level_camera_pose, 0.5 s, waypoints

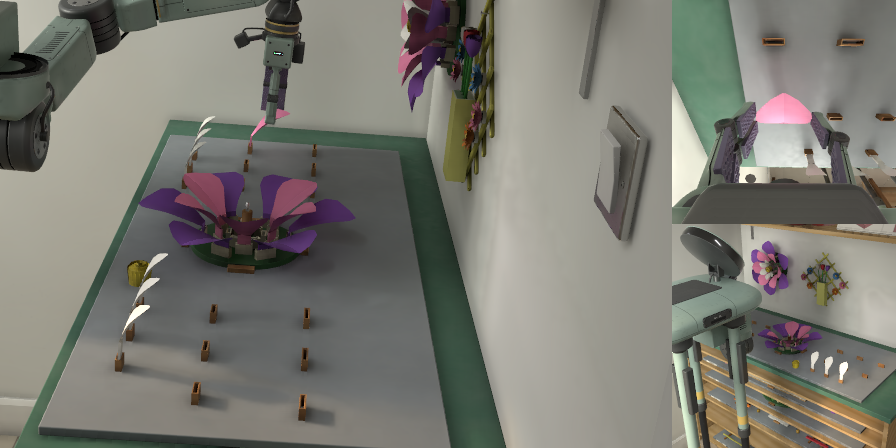R -77 593 1960, -6 100 1, 1 1 -100, 69. Base. Camera 695, 3 39 92, 100 -8 0
R481648740494600501501501400069 B500500500

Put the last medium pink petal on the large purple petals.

R481632738494600500504501400069
